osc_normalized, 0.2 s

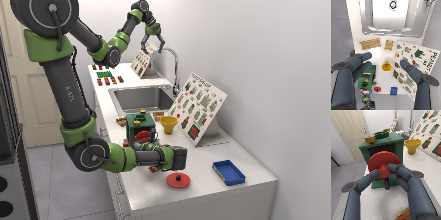R 399 98 113, 9 96 -25, 99 -11 -7, 14, tips 0 -21 145, 12 11 146, -12 11 145. L 578 588 399, 0 0 -100, 100 -6 0, 62, tips 0 40 146, 12 -39 147, -12 -39 147. Base. Camera 115 -904 709, 32 86 -39, 94 -33 3

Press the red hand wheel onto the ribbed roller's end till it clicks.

[0.002, 0.030, 0.001, -0.002, 0.009, 0.014, 1.00, 0.000, 0.000, 0.000, 0.000, 0.000, 0.000, 0.000, 0.000, 0.000, 0.000, 0.002, -0.001, 0.000, 0.000, 0.000, 0.01, 0.000, 0.000, 0.000, 0.000, 0.000, 0.000, 0.000, 0.000, 0.000, 0.000, 0.000, 0.000]
